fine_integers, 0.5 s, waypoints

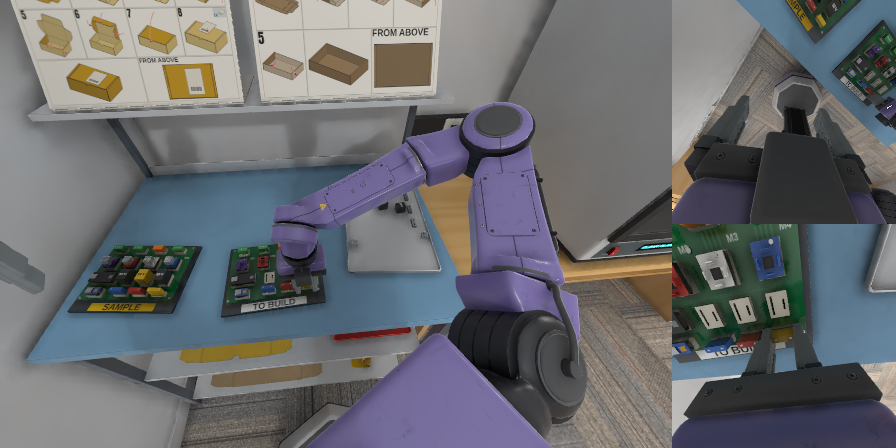R 394 -157 35, 1 0 -100, -44 -90 0, 28. L 442 210 309, 0 0 -100, 0 -100 0, 94. Base. Head -35 48. Camera 115 -45 570, 55 -39 -74, -58 -82 0
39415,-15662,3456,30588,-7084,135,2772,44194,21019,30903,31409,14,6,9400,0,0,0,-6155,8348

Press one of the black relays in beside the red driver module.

39401,-15684,4250,30590,-7084,135,4272,44136,20977,30910,31413,13,15,9400,-3,13,-4,-6153,8348
